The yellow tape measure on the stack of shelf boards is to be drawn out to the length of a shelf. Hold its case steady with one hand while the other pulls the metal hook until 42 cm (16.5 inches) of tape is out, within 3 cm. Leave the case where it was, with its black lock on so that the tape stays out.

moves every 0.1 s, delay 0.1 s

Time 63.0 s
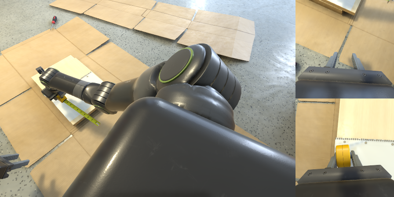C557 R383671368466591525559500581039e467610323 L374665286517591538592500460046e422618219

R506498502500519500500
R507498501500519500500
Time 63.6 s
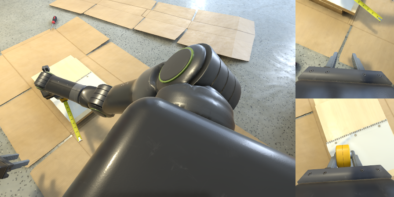C557 R387671370479590537587500549039e465610320 L374665286517591539592500460046e422618219

R511498495500518500500
R513499495500518500500
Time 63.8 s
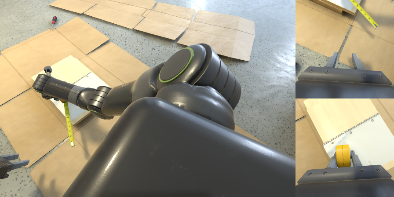C557 R390671369485590540593500536039e464610318 L374665286517591539592500460046e422618219

R513499493500519500500
R513498492500519500500
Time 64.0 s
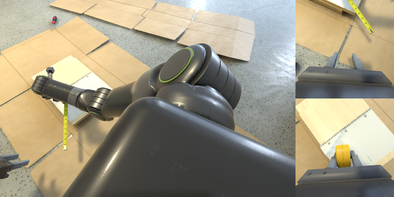C557 R392671368491590542597500522039e464611317 L374665286517591539592500460046e422618219

R513498491500518500500
R515499491500518500500
